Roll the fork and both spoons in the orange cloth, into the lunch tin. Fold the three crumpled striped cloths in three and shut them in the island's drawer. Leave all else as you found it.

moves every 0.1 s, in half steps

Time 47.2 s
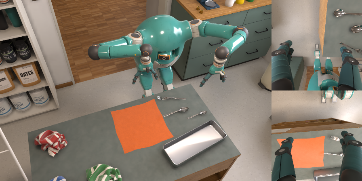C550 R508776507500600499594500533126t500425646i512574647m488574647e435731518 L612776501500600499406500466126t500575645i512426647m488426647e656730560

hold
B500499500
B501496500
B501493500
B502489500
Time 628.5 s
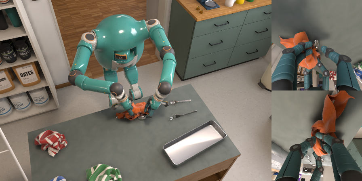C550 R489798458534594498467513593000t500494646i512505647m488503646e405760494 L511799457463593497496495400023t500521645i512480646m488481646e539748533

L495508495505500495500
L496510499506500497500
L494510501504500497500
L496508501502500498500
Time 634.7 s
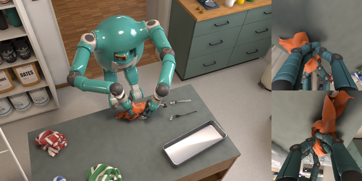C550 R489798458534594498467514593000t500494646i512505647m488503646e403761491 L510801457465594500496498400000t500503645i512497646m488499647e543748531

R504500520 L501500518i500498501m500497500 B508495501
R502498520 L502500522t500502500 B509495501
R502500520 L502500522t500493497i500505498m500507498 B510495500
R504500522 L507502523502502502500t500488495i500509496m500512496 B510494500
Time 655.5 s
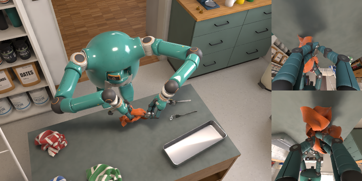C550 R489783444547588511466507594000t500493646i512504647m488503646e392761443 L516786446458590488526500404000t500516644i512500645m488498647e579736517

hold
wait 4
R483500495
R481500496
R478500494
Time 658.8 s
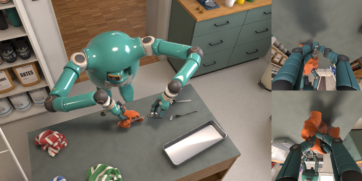C550 R478784442546588510466507594000t500493646i512504647m488502646e382760445 L521786446459590488527500404000t500515644i512500645m488498647e581736519

R489500498
R489500498 L504500501
R489500498 L506500501
R487500498
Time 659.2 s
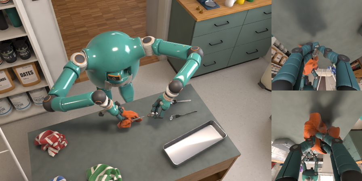C550 R476784441546588510466507594000t500493646i512504647m488502646e380760446 L522786447459590488527500404000t500515644i512500645m488499647e581736519

R487500498 L504500499
R489500498 L504500501
R489502498 L506500501
R489502498
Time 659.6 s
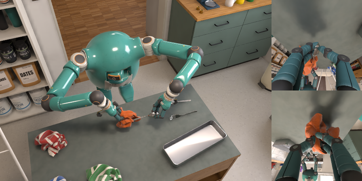C550 R473784441546588510466506594000t500493646i512504647m488502646e378760447 L523786447459590488527500404000t500515644i512500645m488499647e581736520

R487500498 L504498501
R487500498 L504498501
R489500498 L504500501
R489500498 L506500499
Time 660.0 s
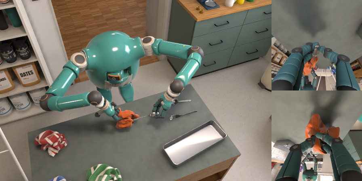C550 R471784440546588510466507594000t500493646i512504647m488502646e375760448 L524786447459590488527500404000t500515644i512500645m488499647e582736520

R489500498 L506500499
R487500498 L504500501
R487500498 L506500501
R487500498 L506500501
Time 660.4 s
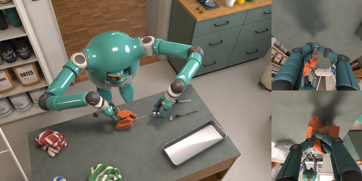C550 R469784440546588511466506594000t500493646i512504647m488502646e373760448 L524786447459590488527500404000t500515644i512500645m488499647e582737521

R487502496 L508500500
R485502497 L508500500
R485500497 L508500500
R485500497 L510500500
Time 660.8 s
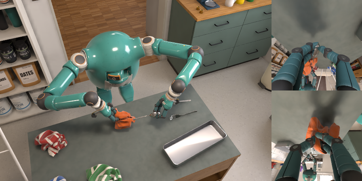C550 R466784440546588511466507594000t500493646i512504647m488502646e371760449 L525786447458590488527500404000t500515644i512500645m488499647e582737521

R485500497 L510500500
R485500497
R502500500 L500500500500500500500
R511500502 L494500499500500500500
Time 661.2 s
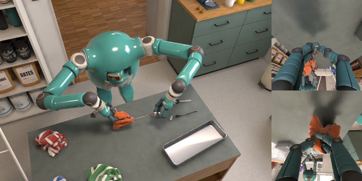C550 R466784440546588511466506594000t500494646i512504647m488502646e371760449 L525786447458590488527500404000t500515644i512500645m488499647e582737521

hold
hold
hold
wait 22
R498500500 L502500502
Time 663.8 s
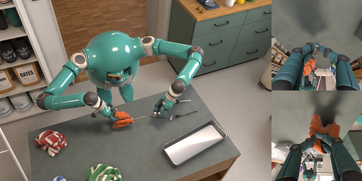C550 R466784440546588510466506594000t500494646i512504647m488502646e371760449 L525786447459590488527500404000t500515644i512500645m488499647e582737521

R496500499 L506500501
R496500499 L511500502t500470482m500524485
R494498499 L513500502
R494498499 L515500501
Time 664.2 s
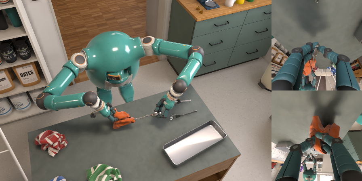C550 R465784440546588510466507594000t500493646i512504647m488502646e370760450 L527786447458590488527500404000t500515644i512500645m488499647e583737522

R494500499 L515500501
R492500500 L515500501
R492500500 L515500501
R491500498 L516500501
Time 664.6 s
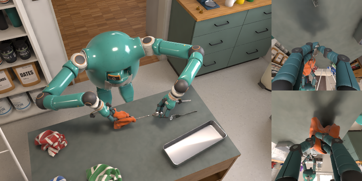C550 R465784440547588511466507594000t500493646i512504647m488502646e369760450 L529786447458590488526500404000t500515644i512500645m488498647e583737523

R489500498 L519500502
R487502498 L521500502
R485502499 L523502502
R504498499500500500500 L494500499500500500500
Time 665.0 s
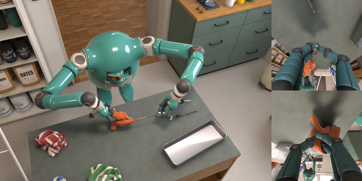C550 R463784439546588511466507594000t500494646i512504647m488502645e368760451 L532786448458590488527500404000t500515644i512500645m488498647e584737524

L482498499500500500500
hold
L500498500
hold
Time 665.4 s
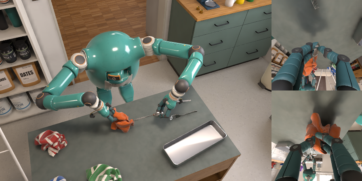C550 R465784440546588511466507594000t500494646i512504647m488502645e369760450 L529786447458590488527500404000t500515644i512500645m488498647e583737523

hold
hold
hold
hold
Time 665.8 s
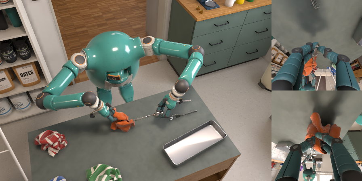C550 R465784440546588511466507594000t500494646i512504647m488502645e369760450 L529786447458590488527500404000t500515644i512500645m488498647e583737523

hold
hold
hold
hold
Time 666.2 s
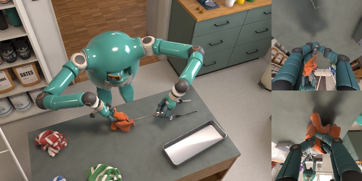C550 R465784440546588511466507594000t500494646i512504647m488502645e369760450 L529786447458590488527500404000t500515644i512500645m488498647e583737523

hold
hold
R500502500500502502500 L502500500
L506500501500498500500
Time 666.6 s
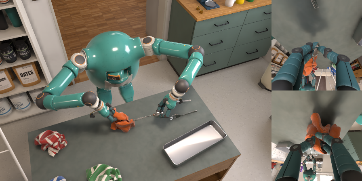C550 R464784439546588510467506594000t500494646i512504647m488502645e369760450 L530786447458590488527500404000t500515644i512500645m488498647e583737523

L511500502
L513500502
L513500502i500523486
L510500500
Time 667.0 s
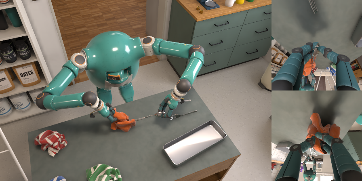C550 R465784440546588510467506594000t500494646i512504647m488502645e370760450 L532786448459590488527500404000t500515644i512500645m488498647e584737524

L510500500
L513500502
L513500502
L513500502
